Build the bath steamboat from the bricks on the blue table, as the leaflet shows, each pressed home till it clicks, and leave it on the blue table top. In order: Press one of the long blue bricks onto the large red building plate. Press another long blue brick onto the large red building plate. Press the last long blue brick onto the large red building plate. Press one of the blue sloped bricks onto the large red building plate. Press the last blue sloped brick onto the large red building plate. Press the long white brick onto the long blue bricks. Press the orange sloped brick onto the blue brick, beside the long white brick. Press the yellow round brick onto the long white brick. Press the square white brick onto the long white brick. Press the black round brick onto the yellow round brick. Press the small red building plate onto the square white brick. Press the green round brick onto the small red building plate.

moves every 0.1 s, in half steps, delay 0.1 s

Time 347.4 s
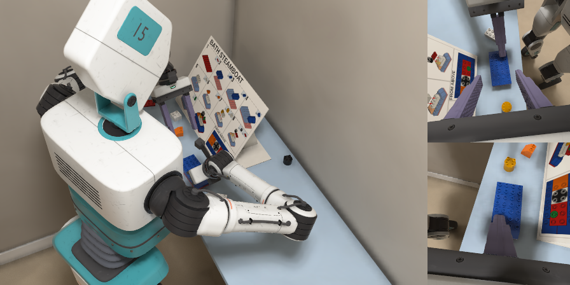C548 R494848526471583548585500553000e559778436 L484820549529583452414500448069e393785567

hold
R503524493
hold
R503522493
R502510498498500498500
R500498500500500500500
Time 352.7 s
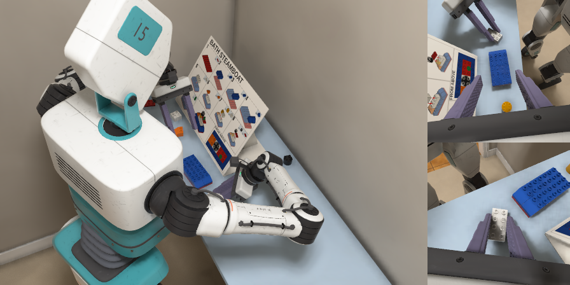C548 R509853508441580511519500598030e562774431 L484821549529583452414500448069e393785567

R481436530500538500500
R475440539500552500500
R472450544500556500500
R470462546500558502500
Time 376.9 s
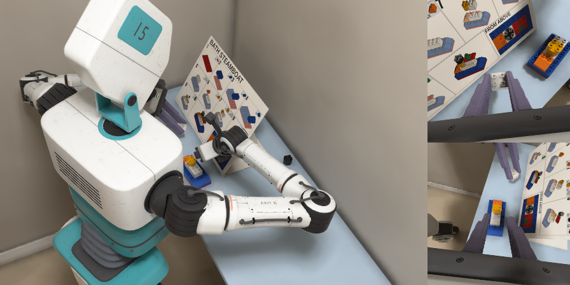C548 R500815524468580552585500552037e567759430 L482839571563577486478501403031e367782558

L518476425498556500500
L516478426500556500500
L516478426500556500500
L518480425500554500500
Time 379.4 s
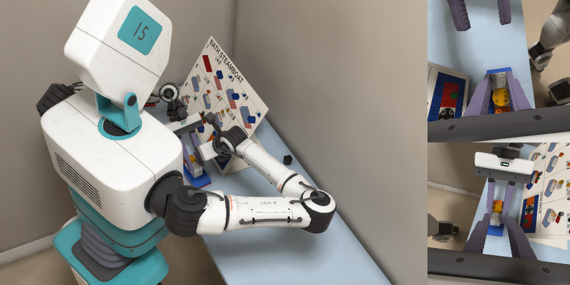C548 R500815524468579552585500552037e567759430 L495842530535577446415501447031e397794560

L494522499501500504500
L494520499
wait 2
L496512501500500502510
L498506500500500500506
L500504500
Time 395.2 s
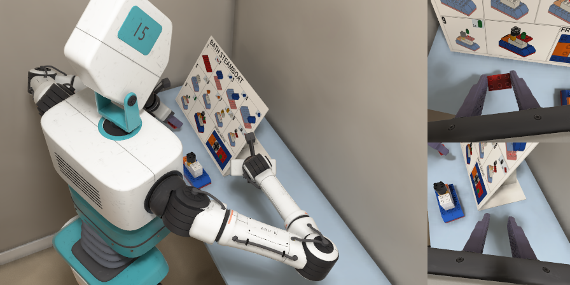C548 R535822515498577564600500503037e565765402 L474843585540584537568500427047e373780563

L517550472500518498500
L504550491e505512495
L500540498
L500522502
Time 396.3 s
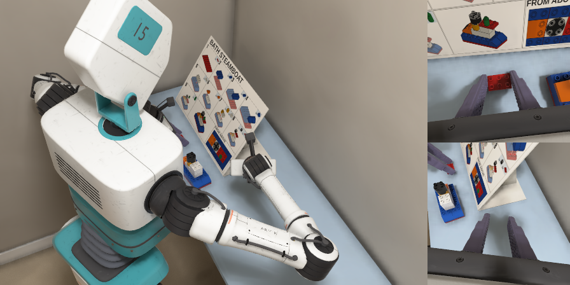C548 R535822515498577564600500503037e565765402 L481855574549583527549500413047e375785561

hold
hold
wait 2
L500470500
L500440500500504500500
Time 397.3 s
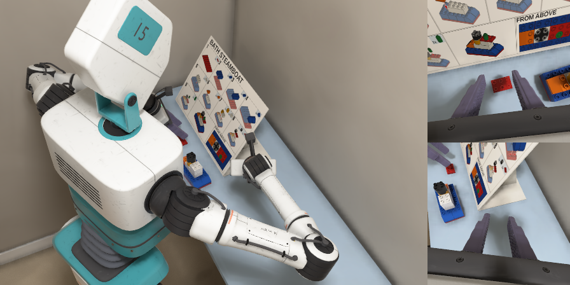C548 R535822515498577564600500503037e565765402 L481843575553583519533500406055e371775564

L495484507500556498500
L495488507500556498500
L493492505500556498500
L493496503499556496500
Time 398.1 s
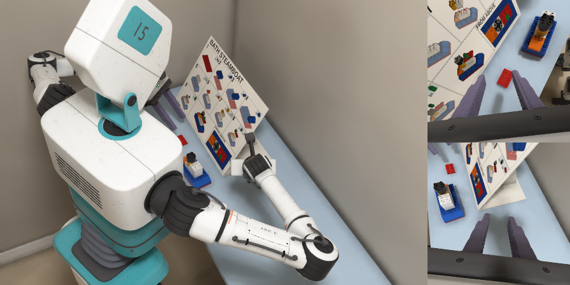C548 R535822515498577564600500503037e565765402 L478839578551581471451500413055e375770568

L493514505500554500500
L494518503500550500500
L496518501500540500500
L498514500500528500500
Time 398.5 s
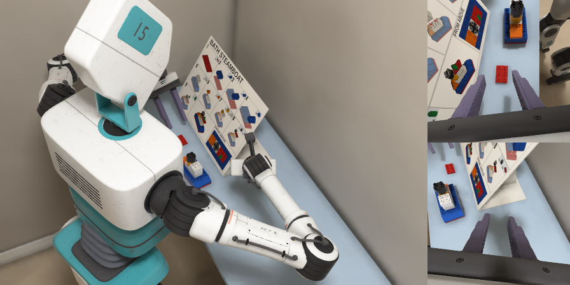C548 R535822515498577564600500503037e565765402 L476842579536580452420500440055e390775571

L500508500500514500500
hold
hold
hold
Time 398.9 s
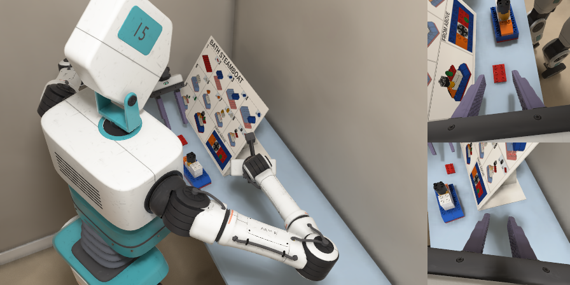C548 R535822515498577564600500503037e565765402 L476844579530580447413500451055e396776572

L504518489500500500500
L510534480
L516540475
L516540475
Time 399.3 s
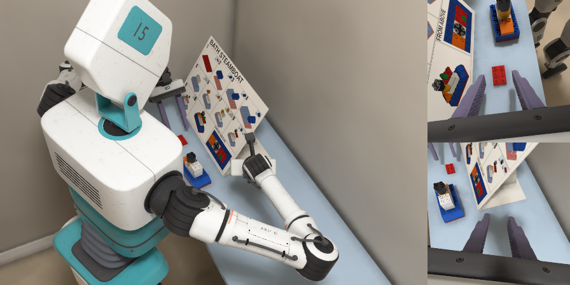C548 R535822515498577564600500503037e565765402 L478848576530580447413500451055e396778571

L512532479
L508520486
L505510493
hold
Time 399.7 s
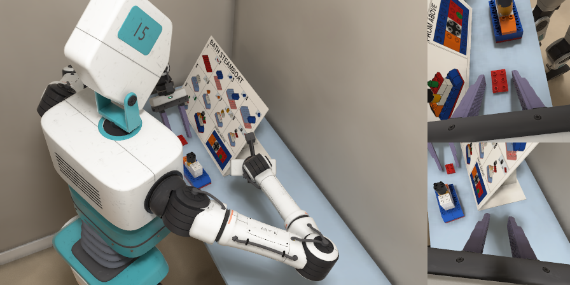C548 R535822515498577564600500503037e565765402 L480854572530580447413500451055e398781569

hold
L498500500500502500460
L498500500500502500460
L500500500500500500460
hold
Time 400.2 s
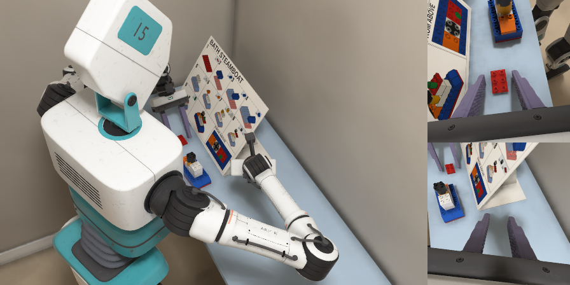C548 R535822515498577564600500503037e565765402 L480855572529580447413500452055e398781569

L500500500500500500460
L500500500500500500469
hold
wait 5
L502474491
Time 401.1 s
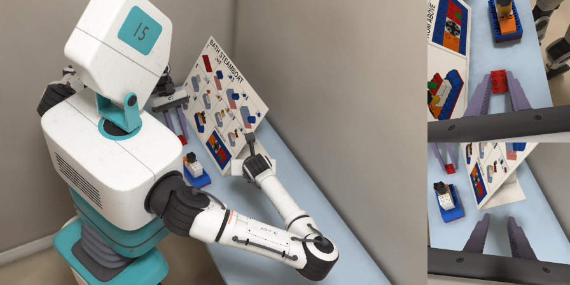C548 R535822515498577564600500503037e565765402 L480855572529580447413500451031e398781569

L506444478
L514426457500498500500
L520420433500496500500
L523422418
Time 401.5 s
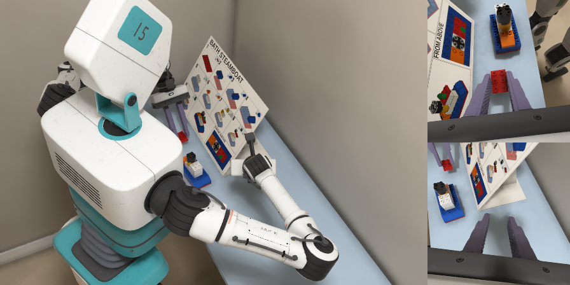C548 R535822515498577564600500503037e565765402 L482844567530580448413500451031e394778571

L526430412498498500500
L529446407496496499500
L529464407498496498500
L524488424
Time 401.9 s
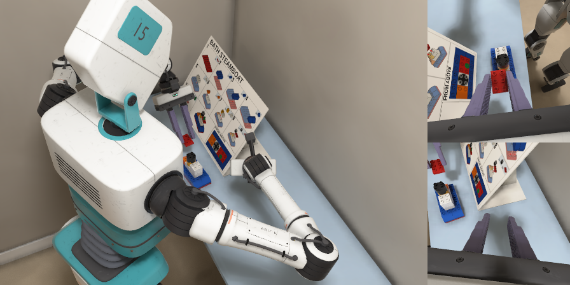C548 R535822515498577564600500503037e565765402 L486830550531580449414500448031e392775571

L521506449
L512510475
L505504493
hold
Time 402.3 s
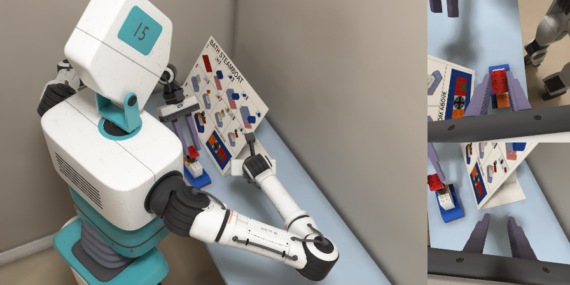C548 R535822515498577564600500503037e565765402 L491829535532580449415500447031e395777571

hold
L510506486
L519512470500498500500
L524516465e522508498
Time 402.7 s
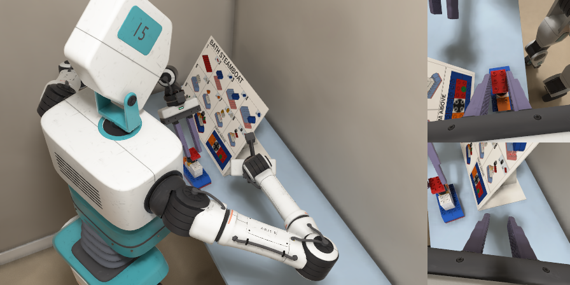C548 R535822515498577564600500503037e565765402 L493830533532580449415500447031e396778571

L521516470
L511520484
L503526493
L498522502
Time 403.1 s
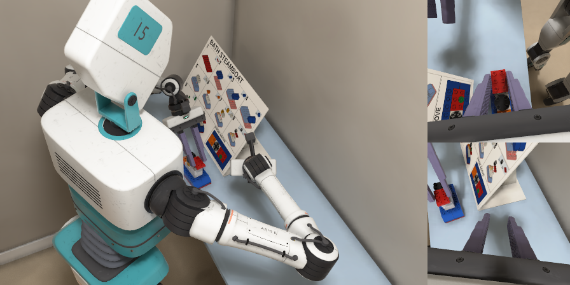C548 R535822515498577564600500503037e565764402 L496834528532580449415500447031e400780570

L499518504
L498514502
L500510500
L498512500
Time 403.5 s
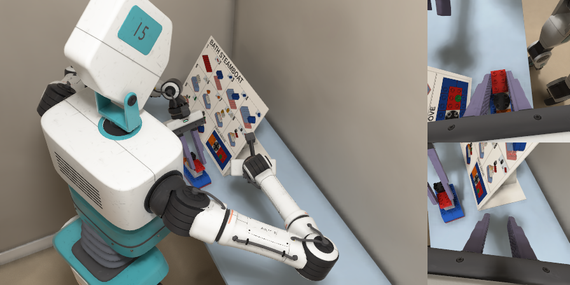C548 R535822515498577564600500503037e565764402 L496838528532580449415500447031e399782569

L498514500500500502500
L496520499501500504500
L494522499
L494520499
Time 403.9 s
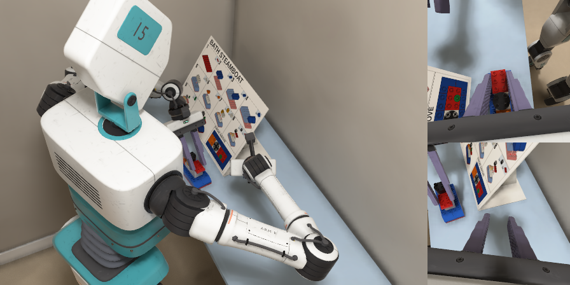C548 R535822515498577564600500503037e565764402 L496839528532580449415500447031e400782569

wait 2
L496512501500500502510
L500506500500500500506
L500504500
hold
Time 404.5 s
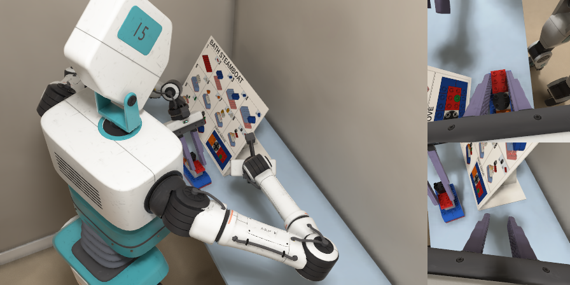C548 R535822515498577564600500503037e565765402 L496839528533579449415500447038e399782569

L500498500
hold
hold
hold
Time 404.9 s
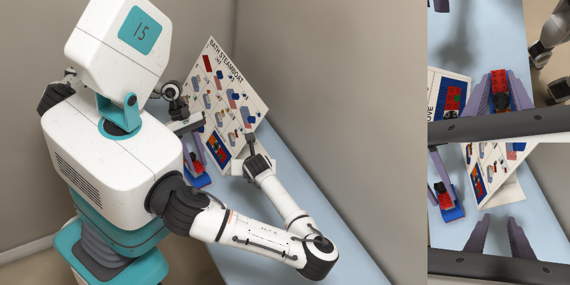C548 R535822515498577564600500503037e565764402 L496839528533579449415500447037e399783569

L500478500
L500456500
L497442505
L494438511
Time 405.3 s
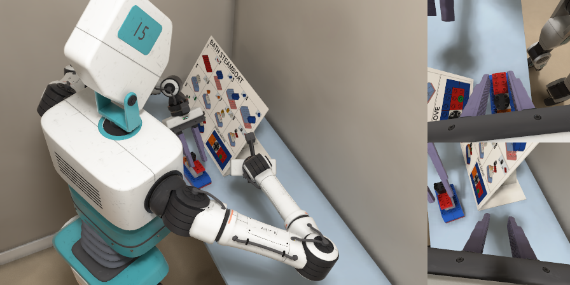C548 R535822515498577564600500503037e565764402 L496833528533579449415501447037e399781570

L489454518
L486476521
L490490514
L497498505
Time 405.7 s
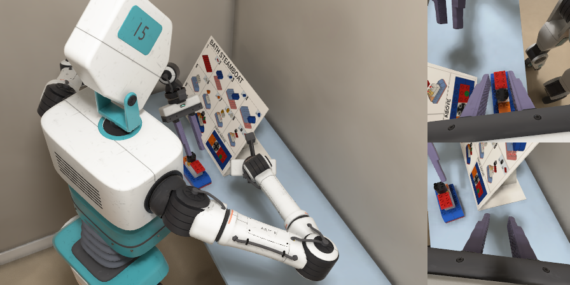C548 R535822515498577564600500503037e565764402 L494824532533580449416501446037e397776572

hold
hold
B500500495
B500500483
B500500466
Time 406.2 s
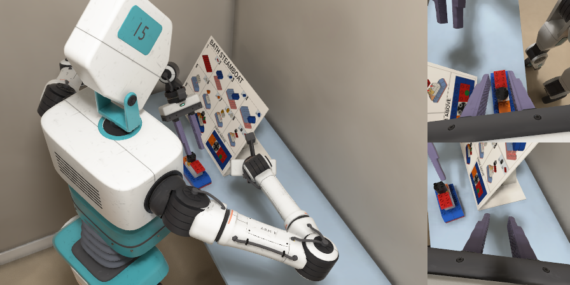C548 R535822515499577564600500502037e565764402 L494824532532579449415500447037e397776572

R502500498500502500500 L502500498 B500500450
B500500441
L502500500 B500500439
B500500443
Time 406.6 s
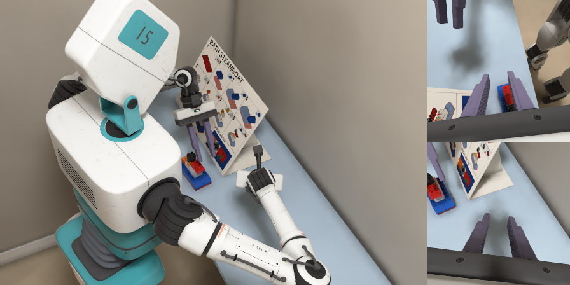C548 R543822500508577564599500487037e557765385 L505824524525579445409500459037e415776577

L500500500 B500500452
B500500467
B500500485
R498500502 L498500502
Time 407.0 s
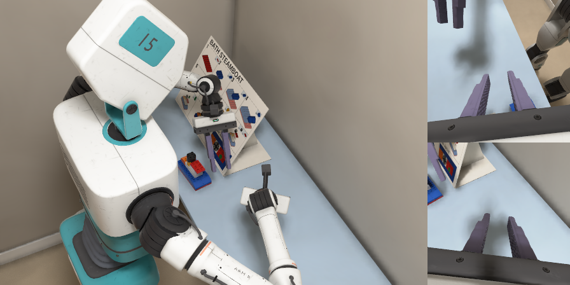C548 R549822485517577562597500474037e545765368 L515824514517580442404500473037e434776579

hold
hold
hold
L490502532506498501491
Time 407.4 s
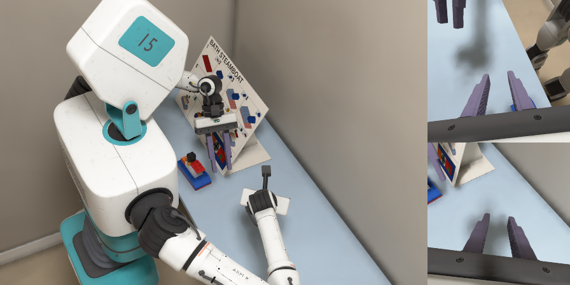C548 R550822484518577562596500473037e545765368 L515824513516579442403500474037e434776579

L478504567513494502500
L469506595516492501500
L461508615521492502500
L456508622523492504500
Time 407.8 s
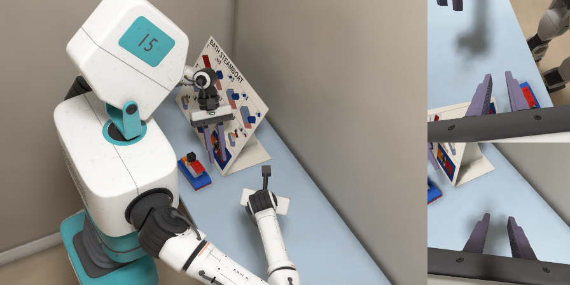C548 R550822484518577562596500473037e545765368 L511825526518584449405502470028e427772582

L456508622523492504500
L454508623521492504500
L454506621521492504500
L452506621521492504500
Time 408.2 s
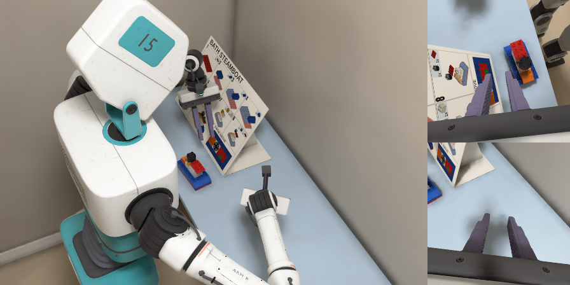C548 R550822484518577562596500473037e545765368 L501827554519592465407506465028e414764584

L448506620521492504500
L445504618521492504500
L445502616521492502500
L443504617521492504500
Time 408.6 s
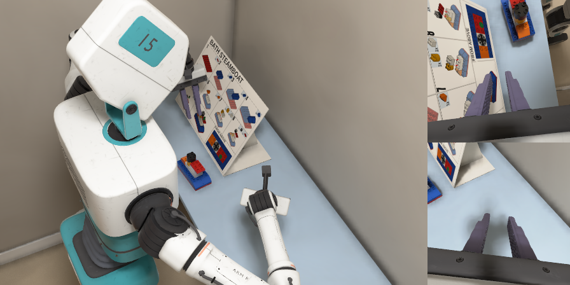C548 R550822484518577562596500473037e545765368 L490828580518596481409509460028e403758584

L443506617521492504500
L443508617521492504500
L443510617521492504500
L455514617519492504500
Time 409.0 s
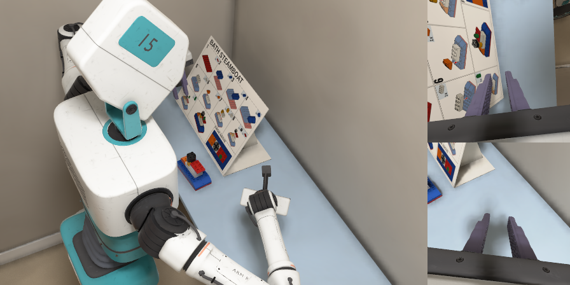C548 R550822484518577562596500473037e545765368 L477829607516599497411513456028e396753583

L470518612519492504500
L495524593515494503500
L520524572509498502500
L532522551506498501500e555524510
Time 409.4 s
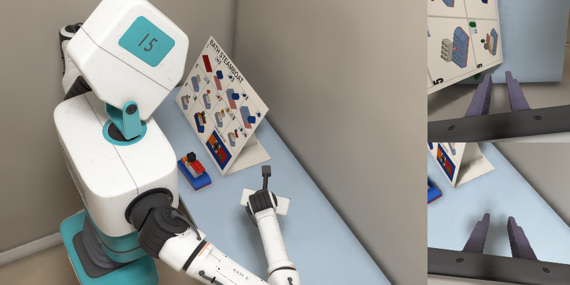C548 R550822484518577562596500473037e545765368 L471833631513599510413517453028e399755583

L535518534
L523510516502500500500
hold
hold
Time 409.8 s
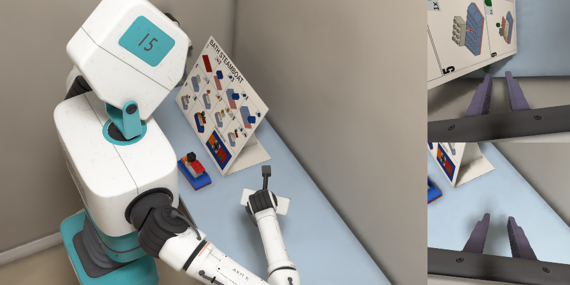C548 R550822484518577562596500473037e545765368 L477837639513598512413517453028e409760585

L500500500
hold
L504502501
L509504502
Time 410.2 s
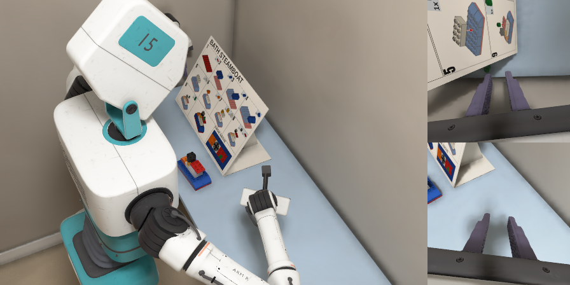C548 R550822484518577562596500473037e545765368 L477837639513598513413517453028e409760585

L511504504498500500500
L511504504
L511504502498500500500
L509504502
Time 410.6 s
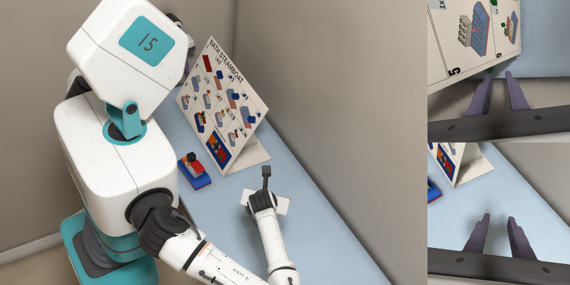C548 R550822484518577562596500473037e545765368 L479838640512599512413516453028e412761585

L509506502498500502500
L507506505
L509506504
L509506504500500500500
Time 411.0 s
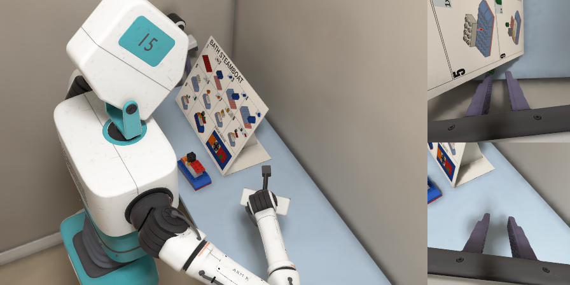C548 R550822484518577562596500473037e545765368 L481839640511599510413515453028e416762585

L507506503
L509506502
L507506505
L507508505498500500500
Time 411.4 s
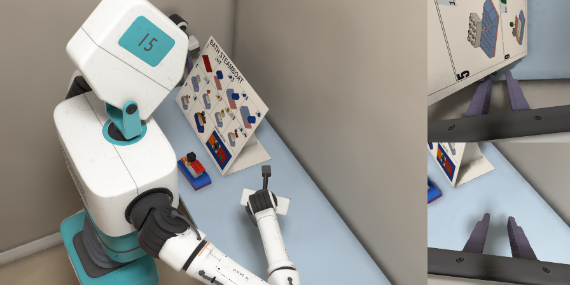C548 R550822484518577562596500473037e545765368 L483840641511599510413515453028e419763585

L507508503
L507508503
L505508503
L507508503
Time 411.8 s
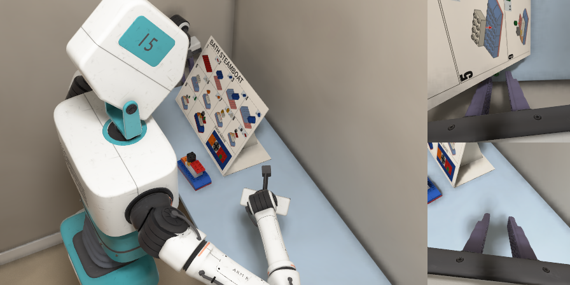C548 R550822484518577562596500473037e545765368 L484842642511599509413514453028e422764584

L505508503
L505510503
L505510503
L504510501
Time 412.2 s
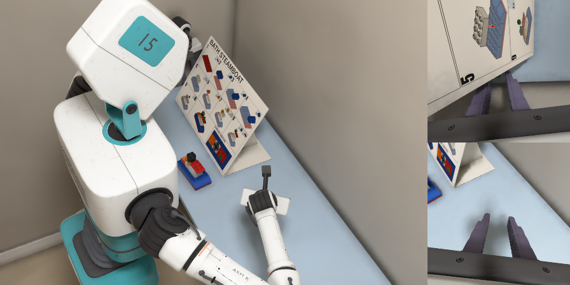C548 R550822484518577562596500473037e545765368 L485844643511599509413514453028e425765584

L504508501
L503510504
L503510504
L502510502
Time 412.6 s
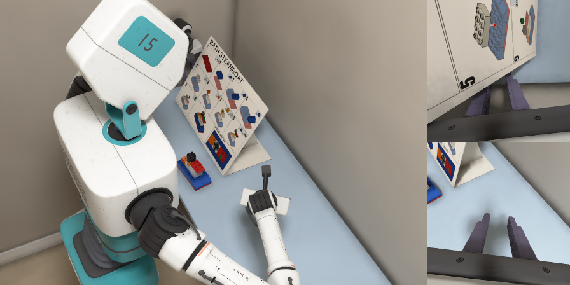C548 R550822484518577562596500473037e545765368 L486846643511599509413514453028e427766584

L502510500
L502510500
L500510502
L500510502
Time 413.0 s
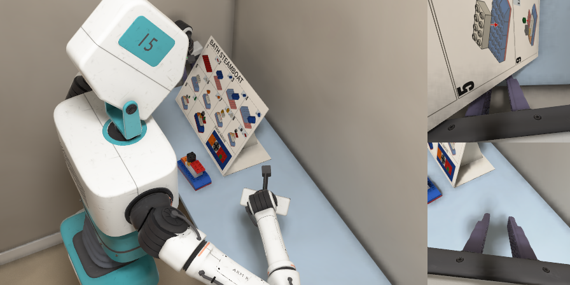C548 R550822484518577562596500473037e545765368 L486849643511599509413514453028e428767583

L502512502
L502512502
L500510500
L500510500
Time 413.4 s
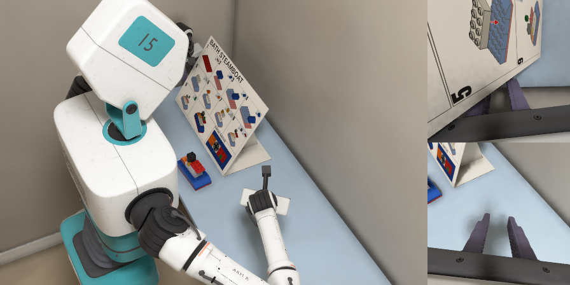C548 R550822484518577562596500473037e545765368 L487851644511599509413514453028e430768583

L500510502
L502510502
L502510500
L500510500
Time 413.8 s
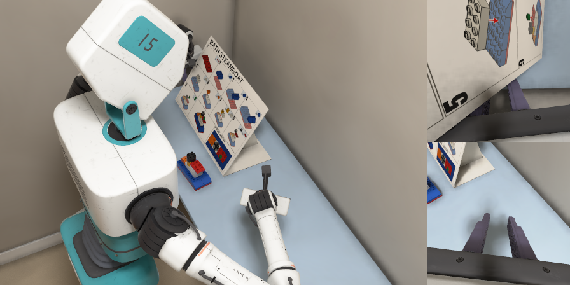C548 R550822484518577562596500473037e545765368 L487853644511599509413514453028e431769582

L500506502
hold
L500500500
hold
L500500500500500500472
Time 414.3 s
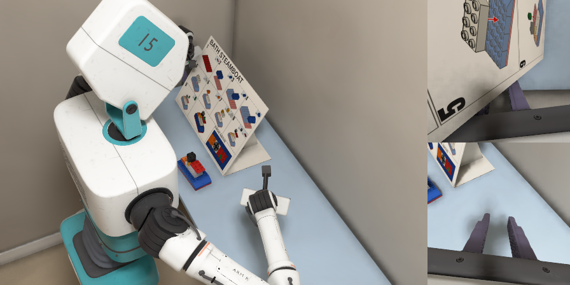C548 R550822484518577562596500473037e545765368 L487854644511599509413514453028e432769582

L500500500
hold
hold
hold
hold
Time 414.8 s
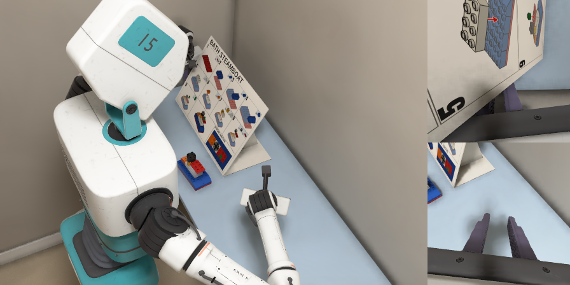C548 R550822484518577562596500473037e545765368 L487854644511599509413514453015e432769582

hold
hold
L498490498
L498478498
